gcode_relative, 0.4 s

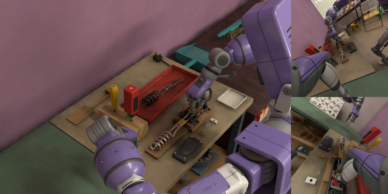R 458 -93 904, 0 0 -100, 17 99 0, 3, tips 14 34 124, 16 60 125, 6 45 62, -10 43 55. L 435 324 984, 1 0 -100, -23 97 0, 66, tips 15 8 124, 16 -102 125, 6 -43 74, -10 -40 66. Base. Camera -154 909 1926, 51 -57 -64, -74 -68 2

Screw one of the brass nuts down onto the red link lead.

T1 G91 G1 X-1.3 Y-1.1 Z-0.3 A0.0 B0.0 C-30.0 S0.5
T2 G91 G1 X0.0 Y0.0 Z0.0 A0.0 B0.0 C0.0 S65.7
